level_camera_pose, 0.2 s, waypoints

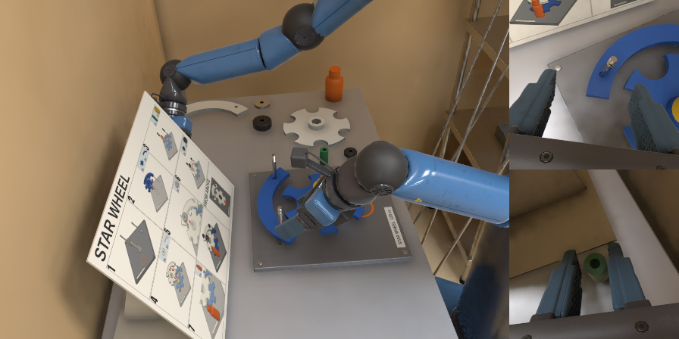R -255 723 869, -15 66 -73, -98 1 20, 28. L 30 644 624, -54 77 34, 54 0 84, 71. Base. Camera 1611, -4 65 76, 100 7 0
R436681467485566427402501520028 L508661406446577534554500584071 B500500500

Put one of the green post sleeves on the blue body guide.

R436682467485567427402500521028
